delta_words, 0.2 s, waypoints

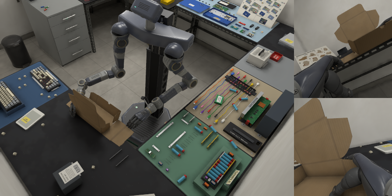R -421 1265 971, 47 45 -76, -69 -35 -63, 96, tips 22 -15 122, 21 106 124, 4 105 125, -12 106 122, -28 104 102. L -65 1316 913, -55 75 -37, 47 65 60, 84, tips 15 2 125, 21 -96 125, 4 -96 125, -12 -97 122, -27 -93 108. Base. Camera 2075, 2 75 66, 100 -3 0

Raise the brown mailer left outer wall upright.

R right 5 down 13 near 4 tipaway 1 ccw 3 tipright 2t489497497i499503498m500500500r500500500l500500500 L left 8 down 21 away 1 tipnear 3 ccw 2 tipleft 5 open 1t500500500i500500500m500500500r500500500l499497498 B500500500
